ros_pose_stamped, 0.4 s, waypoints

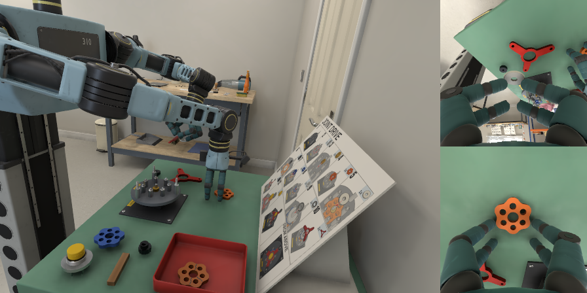R 502 79 15, -1 0 -100, 16 -99 0, 56, tips 19 -36 131, 19 36 131, -19 36 131, -19 -36 131. L 345 170 119, -18 -43 -88, 92 -39 0, 17, tips 19 17 109, 19 -16 109, -19 -13 107, -19 13 108. Base. Camera 647 -584 403, -20 92 -34, 97 24 9
right_pose: {position: {x: 0.5020, y: 0.0785, z: 0.0146}, orientation: {x: 0.997, y: 0.081, z: -0.003, w: 0.001}}
right_gripper: {position: 0.0564}
right_thumb: {thumb_x: 0.0185, thumb_y: -0.0364, thumb_z: 0.1313}
right_index: {index_x: 0.0186, index_y: 0.0362, index_z: 0.1309}
right_middle: {middle_x: -0.0186, middle_y: 0.0361, middle_z: 0.1312}
right_ring: {ring_x: -0.0186, ring_y: -0.0362, ring_z: 0.1310}
left_pose: {position: {x: 0.3446, y: 0.1700, z: 0.1189}, orientation: {x: 0.808, y: 0.538, z: -0.201, w: 0.133}}
left_gripper: {position: 0.0167}
left_thumb: {thumb_x: 0.0185, thumb_y: 0.0170, thumb_z: 0.1092}
left_index: {index_x: 0.0186, index_y: -0.0159, index_z: 0.1092}
left_middle: {middle_x: -0.0186, middle_y: -0.0132, middle_z: 0.1073}
left_ring: {ring_x: -0.0186, ring_y: 0.0126, ring_z: 0.1078}
base: {forward: 0.0000, left: 0.0000, turn_left: 0.000}

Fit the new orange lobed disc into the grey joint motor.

right_pose: {position: {x: 0.5021, y: 0.0782, z: 0.0135}, orientation: {x: 0.997, y: 0.081, z: -0.002, w: 0.001}}
right_gripper: {position: 0.0447}
right_thumb: {thumb_x: 0.0185, thumb_y: -0.0315, thumb_z: 0.1312}
right_index: {index_x: 0.0186, index_y: 0.0312, index_z: 0.1309}
right_middle: {middle_x: -0.0186, middle_y: 0.0311, middle_z: 0.1312}
right_ring: {ring_x: -0.0186, ring_y: -0.0312, ring_z: 0.1310}
left_pose: {position: {x: 0.3446, y: 0.1698, z: 0.1189}, orientation: {x: 0.807, y: 0.538, z: -0.202, w: 0.133}}
left_gripper: {position: 0.0017}
left_thumb: {thumb_x: 0.0185, thumb_y: 0.0144, thumb_z: 0.1077}
left_index: {index_x: 0.0186, index_y: -0.0128, index_z: 0.1072}
left_middle: {middle_x: -0.0186, middle_y: -0.0133, middle_z: 0.1073}
left_ring: {ring_x: -0.0186, ring_y: 0.0129, ring_z: 0.1080}
